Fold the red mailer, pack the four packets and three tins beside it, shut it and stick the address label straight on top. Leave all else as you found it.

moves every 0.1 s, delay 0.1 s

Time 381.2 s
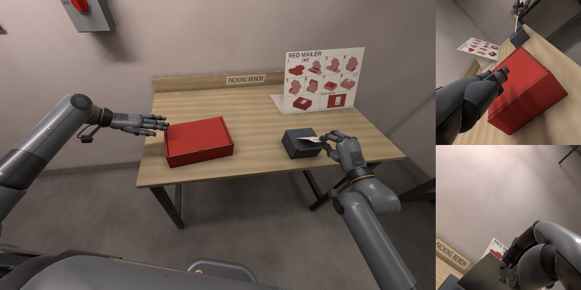C550 R594610345490550586494414550000t517542623i524555624m506555624r486543557e595612204 L429625360518597513407521470027t558397574i533357597m506350606r478356597e383587263 E508550

R500480498
Lm500501500
Lm500497496
Lm500496495
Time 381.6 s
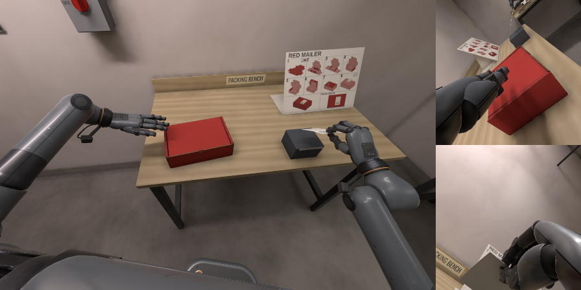C550 R594601344490551586494414550000t517542623i524555624m506555624r486543557e596611204 L429625360518597513407521470026t558397574i533357597m506351607r478356597e383587263 E508550

R500500500
hold
hold
hold
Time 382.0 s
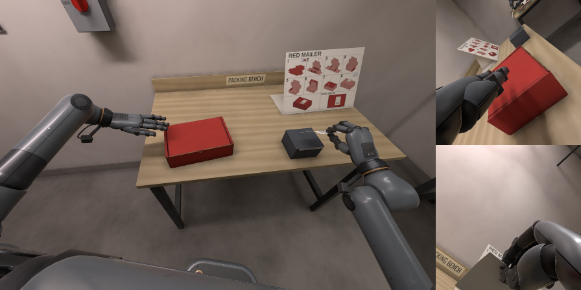C550 R594601344490550586494414550000t517542623i524555624m506555624r486543557e596611204 L429625360518597513407521470026t558397574i533357597m506351606r478356597e383587263 E508550

hold
hold
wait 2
Re500503504
Re499504505
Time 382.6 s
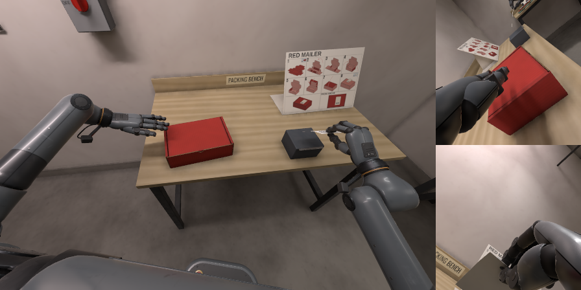C550 R594601344490550586494414550000t517542623i524555624m506555624r486543557e596611204 L429625360518597513407521470027t558397574i533357597m506350606r478356597e383587263 E508550

R500499500501500501500e496505506 Lm500501500
Re494508507 Lm500497496
R493499501e492507508 Lm500496495
R473499506500499499500e490508513
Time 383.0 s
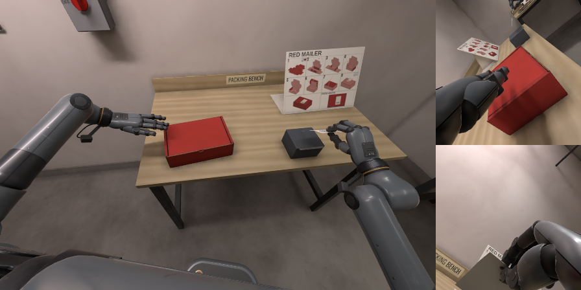C550 R594600344490550586495413549000t517542623i524555624m506555624r486543557e595612204 L429624360518597513407521470026t558397574i533357597m506352608r478356597e383587263 E508550

R455499510500498499500e490510517
R441499512500497499500e489512520
R431501514e487514522
R427501515500496499500e485514524
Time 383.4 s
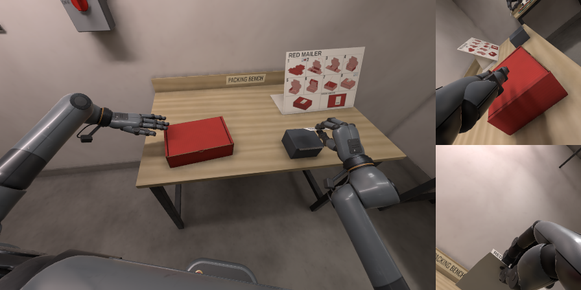C550 R582600347490550586494413549000t517542623i524555624m506555624r486543557e592616208 L429624360518597513407521470027t558397574i533357597m506350606r478356597e383587263 E508550

R431499514e484513525
R441497512501497499500 L499500500
R447498511
R448498511500498500500
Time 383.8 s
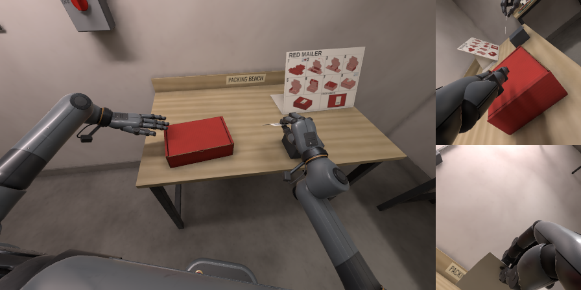C550 R557600352487550586491413549000t517542623i524555624m506555624r486543557e585621219 L429624360518597513407521470027t558397574i533357597m506350606r478356597e383587263 E508550

R448498511500497500500
R447499511500497499500e478506525 Lm500501500
R447499511500498499500e475505524 Lm500497496
R447498511500498499500e479502527 Lm500496495
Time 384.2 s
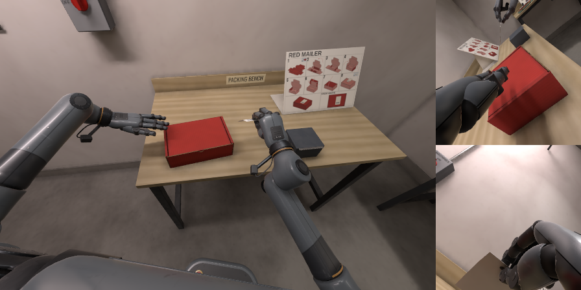C550 R531599358485550585488413549000t517542623i524555624m506555624r486543557e574625229 L429624360518597513407521470026t558397574i533357597m506351607r478356597e383587263 E508550

R446498511500498500500e490498533
R447498511500498500500e499494539
R448498512500498499500e501490544
R448498512500497499500e500486547
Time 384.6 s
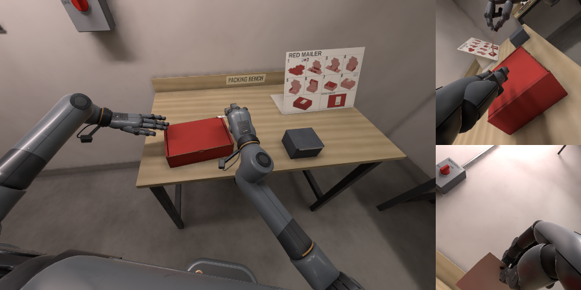C550 R508598363483550585487413548000t517542623i524555624m506555624r486543557e568625243 L429624360518597513407521470026t558397574i533357597m506351606r478356597e383587263 E508550

R450501510e498484545
R460512508500498500500e499484536
R473518506e501487525
R488513503e502493513
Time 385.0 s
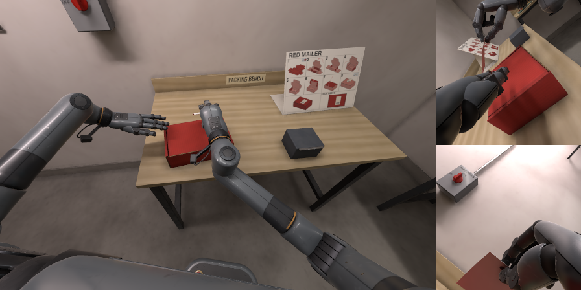C550 R487600368481550585484413548000t517542623i524555624m506555624r486543557e568619262 L429624360518597513407521470027t558397574i533357597m506350606r478356597e383587263 E508550

hold
hold
Lm500501500
R500501499t502507498 L502500500m500497496
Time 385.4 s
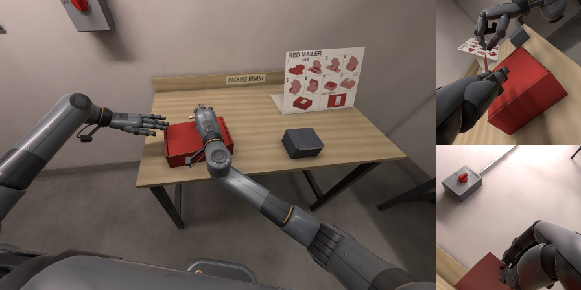C550 R484603369481550585484413548000t517542623i524555624m506555624r486543557e568617265 L429624360518597513407521470027t558397574i533357597m506350606r478356597e383587263 E508550

R501506498500500499500 L507500502m500496495
R501511498500501499500 L511501503
R501512498 L513501503
R501512497 L513501503
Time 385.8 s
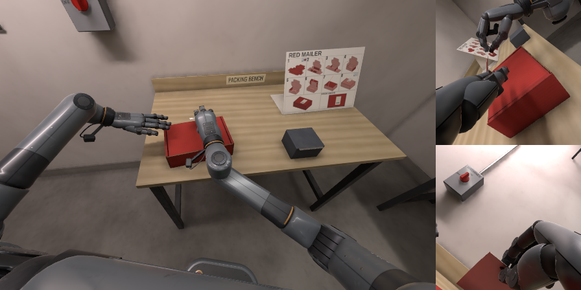C550 R484606368482550585484414548000t517542623i524555623m506554624r486543557e568617264 L431624360518597513407521470026t558397574i533357597m506351606r478356597e384587264 E508550

R501513494 L513501504
R502514491 L513501504
R503515490 L513501503
R503515491 L517502504
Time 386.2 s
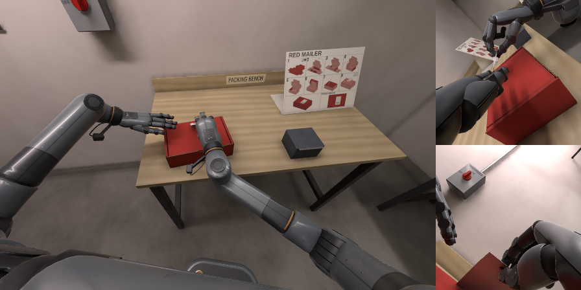C550 R484611365482550585484414548000t517542623i524555623m506554624r486543557e569618262 L437625362518597513407521470027t558397574i533357597m506350606r478356597e385588266 E508550

R502514492497500499500 L530507507
R502513493494500498500 L540511511m500501500
R502511494493500498500 L541514511m500497496
R501508496494501498500 L534515509m500496495
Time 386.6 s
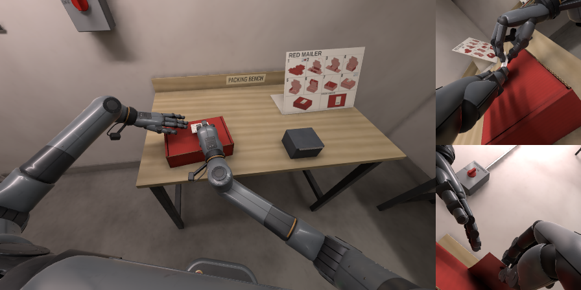C550 R486618362483554582483416551000t517542623i524555623m506554624r486543557e570620258 L449628365518598513407521470026t558397574i533357597m506351607r478356597e389591272 E508550

R500504497 L519509505
R499501499499500500500 L505502501501500500500
R500500500
hold
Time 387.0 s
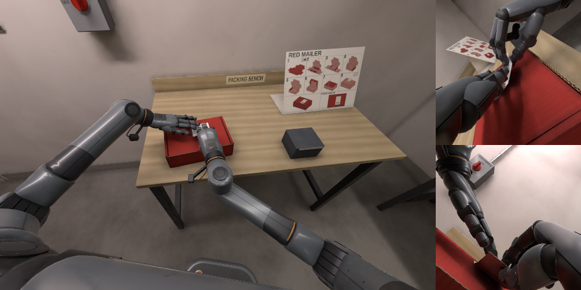C550 R486620361484559579482419556000t517542623i524555623m506554624r486543557e570621256 L458632367518598513407521470027t558397574i533357597m506351606r478356597e393594275 E508550

Rt501505498i500497499m500497498 L500503500
R500501501t500501500i500499500m500499500 L500511500
R499501502t500499500i500501500m500501500 L500518500e501502499
R499500502t500498500i500501500m500502500 L500519500
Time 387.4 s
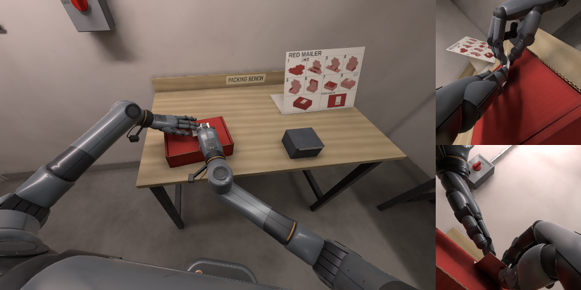C550 R486620361484559579482419556000t517542623i524556624m506555624r486543557e570621257 L458634367518597513407521471027t558397574i533357597m506350606r478356597e393594275 E508550

R499499502t500498500i500502500m500503500 L500516500
R500499502t500498500i500503500m500503500 L500516499m500498497
R500499502t500493499i501508500m500507500r500499502 L500515499
Rt500492499r500499505 L500513499m500501500
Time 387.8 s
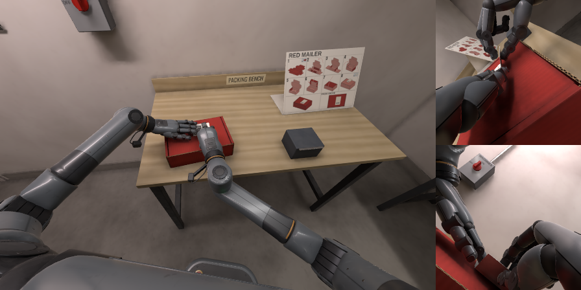C550 R486621362484559579482419556004t517537624i524558624m506557624r486543557e569620258 L458639368520597515407524471030t558397574i534355593m506346600r478356597e394596275 E508550

Rt500493499i500504501m500505501r500499505 Li499504505m500504504
Rt500495499r500499505 Lm500504504
Rr500499505 Li499505506m500505504
R501501501498500500500t500500499r500499504 Li499506507m500504502r500501502
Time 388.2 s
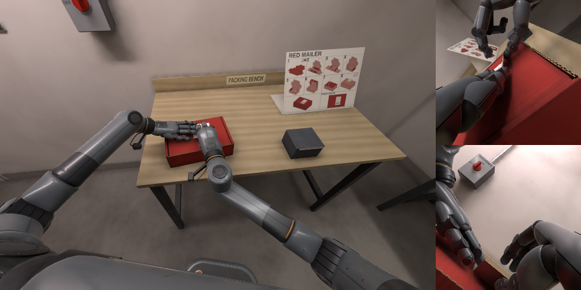C550 R485620362484559580482419556021t517526623i525564625m506564625r487542562e569620258 L458640368522596516408526471031t558397574i534354592m506344598r478355596e394597274 E508550

R501500501493501498500t500502500 Lr500502502
R501500500488501497500t500503500 Li499507508m500504502r500501501
R501499498486501497500t499504500e497498506 Lm500505504
R501499496484501496500t499504500e503493514 Li499508509m500505505r500503503
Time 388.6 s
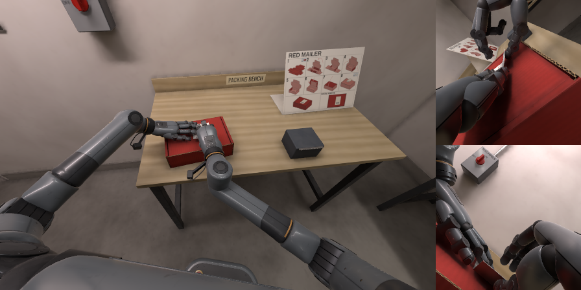C550 R486621362486566574480425563021t518526623i525564625m506564625r487541566e567621258 L458640368522596515408526471031t558397574i534354593m506345596r478354595e394597274 E508550

R502499494483501496500t499504500r500500501e505490518 Lm500505506
R502499493484501496500e502492515 Lm500505507
R502498491485501496500e498495511 Li499509510m500505507r500503503
R501497490487500496500t498500500 Lm500505508r500503504
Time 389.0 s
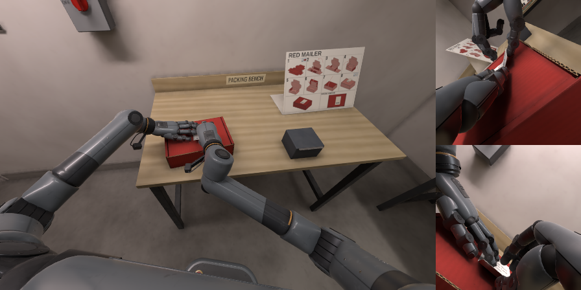C550 R486622360491582557478442579016t518531624i525564625m506564625r487541567e568618264 L459640368522596515408526472030t558397574i534355593m506346597r478355596e394597274 E508550

R502498490492500498500t499499500 Li499509510r500503504
R502500492t500499500 Li499510511m500506508
R503499491 Li499510511m500506507
R503498491 Li499510511m500506507
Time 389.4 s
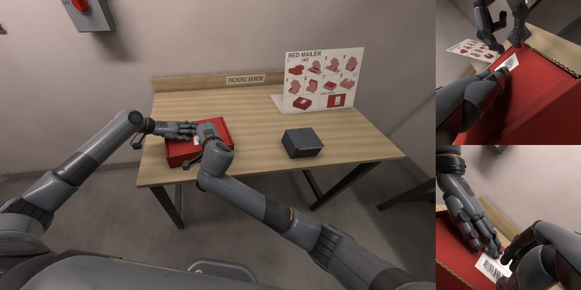C550 R487621356493588547477453585017t516531624i525564625m506564625r487541567e568617265 L459640368522596516408526472030t558397574i534356594m506346599r478356597e394597275 E508550

R501499495t500499500 Li499511511m500506508
Lm500507508r500502502
Lm500507508
R500501502 Lr500501501
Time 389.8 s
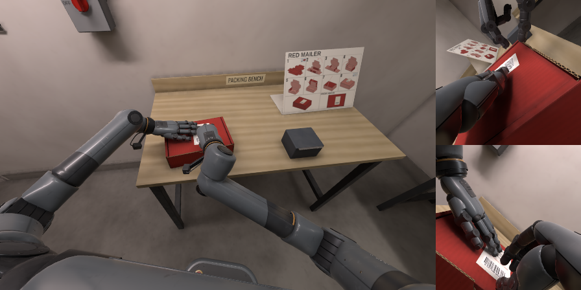C550 R488620353493588547477453585018t517529624i525564625m506564625r487541567e569618264 L459640368523596516408527472029t558397574i533357596m506346601r478357598e394597275 E508550

R502497500t500496500i500504500m500504500 L497509500m500507508
R506484496t500491500i501510500m500509500 L498502499497500506500
R513475494500501500500t500487500i501513500m500513500 L499497499i499510510r500501500
R527477500 L499495499m500505506r500499499
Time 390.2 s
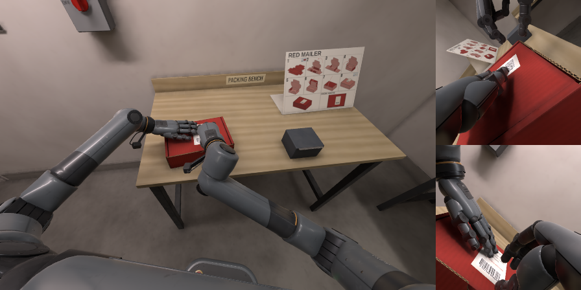C550 R489615351493588547477453585030t516523624i526570625m506570625r487541567e569618263 L459638367522596515407525472027t558397574i533359599m506348603r478358599e394596274 E508550

R540484507499500501500t500495500e527494496 L499495499m500505505r500498498
R546488511499500502500e532493494 L500494497i499506506m500506506
R547489512499500502500e531492491 L502495492499501502500i499506505m500503503
R546489511499500502500e529491490 L504498480i500503502m500502501
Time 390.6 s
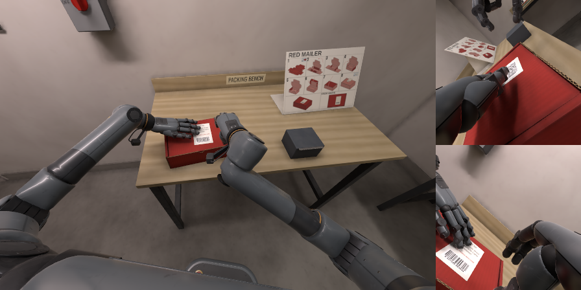C550 R506608353492588546478453586045t516516624i526577625m506578625r487541567e579616261 L459635366519597514407522471021t558397574i532366605m506354609r478356597e393595274 E508550

R546488511e529490490 L506503474i500501500m500500499
R547489511500500501500e529489490 L505512482i500498499m500495495
R542490510500500502500 L502517493i500499499m500497497
R524495507 L501514498i500499499m500496496
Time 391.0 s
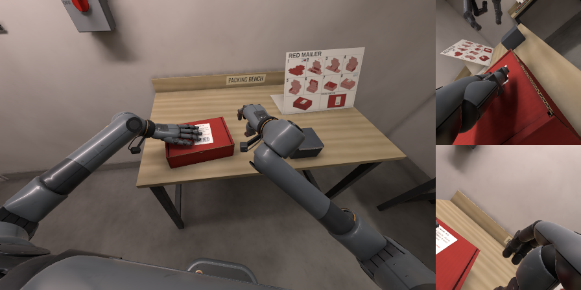C550 R527604358490588546479453586045t516516624i526577625m506578625r487541567e592612257 L461637359519597514407522471024t558397574i533362602m506350605r478356597e390595269 E508550

R507499503 L501510499i500499499m500498497
Li500499499m500498497
Li500499499
hold
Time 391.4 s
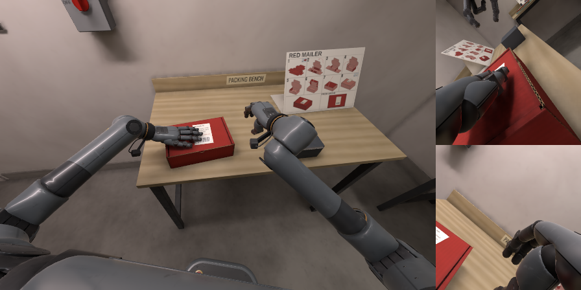C550 R530603359489588546479453586045t516516624i526577625m506578625r487541567e596610255 L461639358521597514407524471029t558397574i533357596m506346599r478356597e391596268 E508550

hold
R501501501 Lm500500501
R501502501 Li500502503
Li500503503m500503503
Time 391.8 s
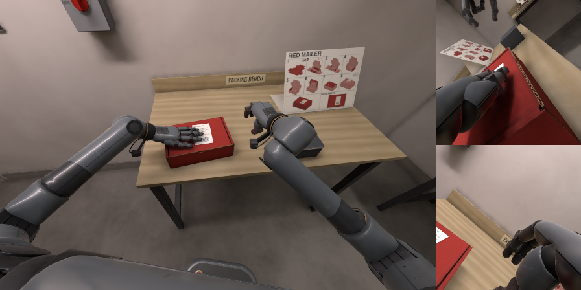C550 R530603359489588546479453586045t516516624i526577625m506578625r487541567e595610255 L461639358520597514407523471031t558397574i534356594m506344598r478356597e391596268 E508550

Li499503504m500504504
hold
Li499504504
Rt500494500i501506500m500505500 L500497499
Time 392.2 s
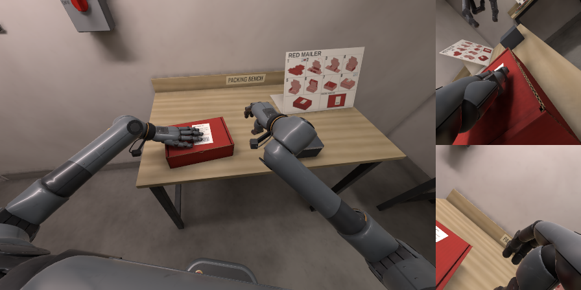C550 R530603359489588546479453586045t516516624i526577625m506578625r487541567e595610255 L461639358520597514407523472030t558397574i534356595m506345598r478355597e390596268 E508550

Rt500490500i501510500m500510500 L500489498
L502488488i499503504m500503504
L506493475i500499500m500501501
L506505475i500498498m500499500
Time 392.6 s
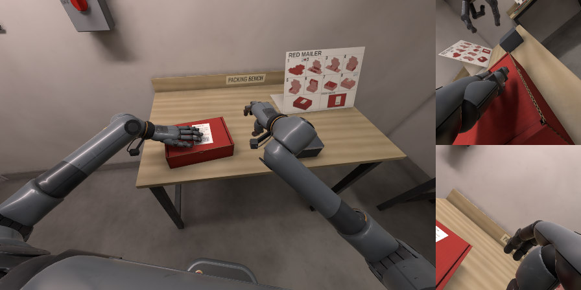C550 R530603359489588546479453586063t516507624i527587625m506587625r487541567e595610255 L461636354518597513407521472027t558397574i533360599m506348602r478356597e389594266 E508550

L504515487m500499499
R500500501 L501515497
L501507501
Li500501501
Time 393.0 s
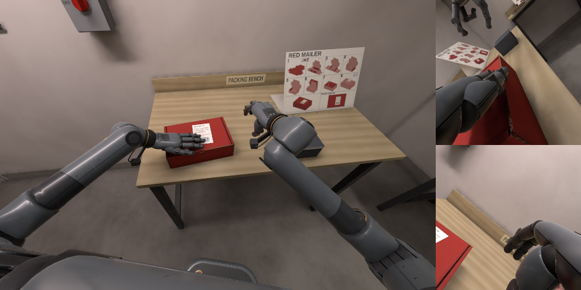C550 R530603359489588546479453586064t516506624i527587625m506588625r487541567e595610255 L463639350519597514407522472030t558397574i533357595m506345599r478356597e388595262 E508550

hold
L500503500i500501502m500503504
L497489500
L494470499i500502503m500504505
L484464496i500501500m500502502
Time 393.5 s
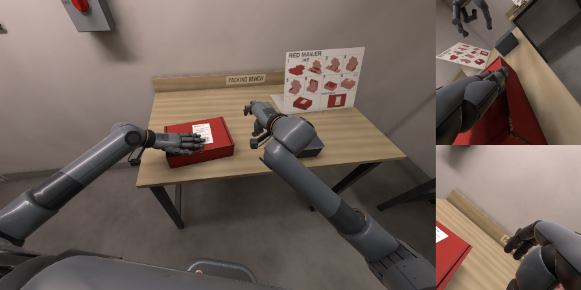C550 R530603359489588546479453586064t516506624i527587625m506588625r487541567e595610255 L463639349520597514407523472030t558397574i533356595m506345599r478356597e387594262 E508550

L471472491i500499498m500500499
L460481489i500499499m500499498
L454486489
L452488489i500501501m500499499
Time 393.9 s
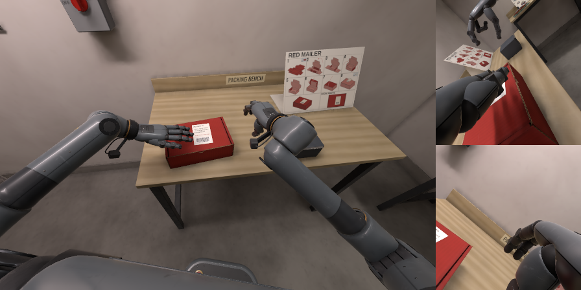C550 R530603359489588546479453586064t516506624i527587625m506588625r487541567e595610255 L451625346518597514406521472028t558397574i533356596m506348602r478356597e382587256 E508550

L452488488i500500499
L453488488i500500499
L453488488499500500500i500500499
L466492492i500500501
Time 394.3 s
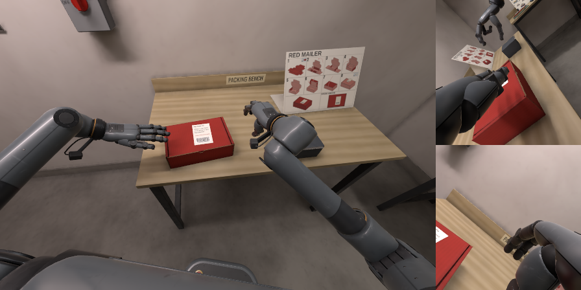C550 R530603359489588546479453586064t516506624i527587625m506588625r487541567e595610255 L433620342518597514406521472028t558397574i533357596m506347601r478356597e379584246 E508550

L485497497
hold
Li500500499
Li500499498
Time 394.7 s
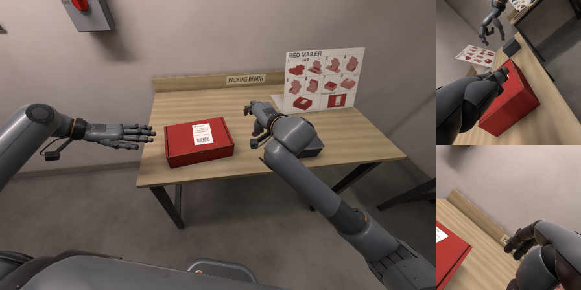C550 R530603359489588546479453586064t516506624i527587625m506588625r487541567e595610255 L422618339518597513407522472029t558397574i533357596m506347601r478356597e379583243 E508550

hold
Li500499498
hold
hold
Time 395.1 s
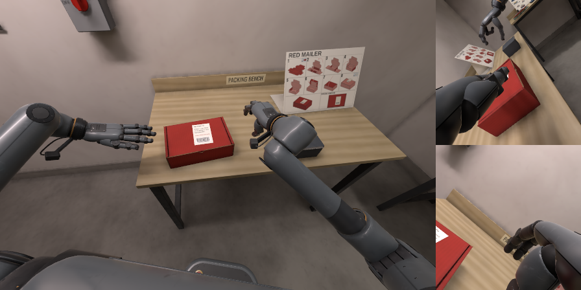C550 R530603359489588546479453586064t516506624i527587625m506588625r487541567e595610255 L422618339518597513406521472028t558397574i533358598m506347601r478356597e379583243 E508550

hold
hold
hold
hold
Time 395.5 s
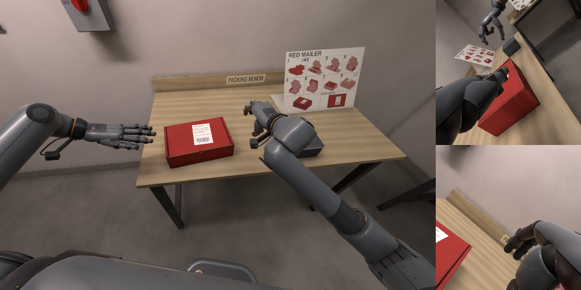C550 R530603359489588546479453586064t516506624i527587625m506588625r487541567e595610255 L422618339518597513407521471027t558397574i533359599m506347601r478356597e379583243 E508550

hold
hold
hold
hold
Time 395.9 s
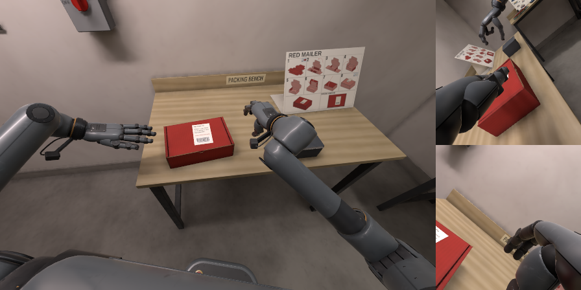C550 R530603359489588546479453586064t516506624i527587625m506588625r487541567e595610255 L422618339518597513407521471027t558397574i533359599m506347601r478356597e379583243 E508550

done
